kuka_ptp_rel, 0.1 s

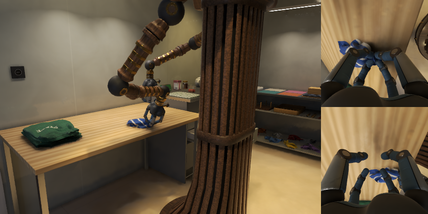R joints 37 79 -115 94 76 -66 -73, 665 -165 960, 0 0 -100, -71 71 0, 60, tips 0 -40 179, 40 0 179, 0 40 179, -40 0 179. L joints 44 40 -126 109 3 -83 134, 487 1 835, 47 0 -88, -63 -71 -33, 7, tips 0 15 174, 15 1 173, 0 -12 173, -15 0 173. Torso joints 545. Base. Camera -670 1101 1319, 68 -70 -22, -72 -69 0

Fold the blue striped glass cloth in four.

R: PTP_REL {A1 -1.45, A2 -0.46, A3 0.08, A4 -1.01, A5 -0.06, A6 0.09, A7 0.56}
R: GRIP(64.6)
R: SET_thumb({thumb_x 0.0, thumb_y -1.0, thumb_z 0.0})
L: GRIP(0.0)
